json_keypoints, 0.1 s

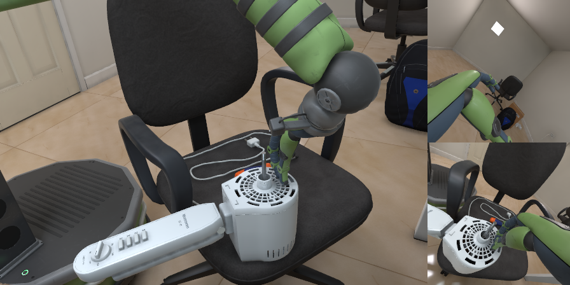R 57 -820 590, 0 0 -100, 70 72 0, 14, tips 23 54 144, 24 71 144, 6 95 143. L 533 -87 1014, 38 -88 -27, -92 -36 -12, 118, tips 15 27 141, 23 -110 144, 6 -110 144. Camera -432 -980 987, 72 47 -52, 50 -86 -10
{"right": {"points": [56.3, -819.9, 709.8, 44.6, -832.0, 589.8, 68.4, -807.4, 589.9], "thumb": [23.5, 53.9, 143.8], "index": [23.9, 71.5, 144.3], "middle": [6.0, 94.8, 143.4]}, "left": {"points": [486.8, 19.4, 1046.6, 468.8, -111.7, 1006.1, 596.4, -61.6, 1022.2], "thumb": [15.1, 27.5, 140.9], "index": [23.2, -110.2, 143.8], "middle": [6.1, -110.3, 143.7]}}

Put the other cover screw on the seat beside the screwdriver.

{"right": {"points": [56.4, -819.9, 709.3, 49.7, -827.0, 589.3, 63.6, -812.6, 589.3], "thumb": [25.4, 63.5, 141.7], "index": [21.9, 65.3, 143.3], "middle": [5.9, 94.5, 143.7]}, "left": {"points": [487.1, 19.3, 1046.5, 468.9, -111.8, 1006.0, 596.6, -61.7, 1022.1]}}
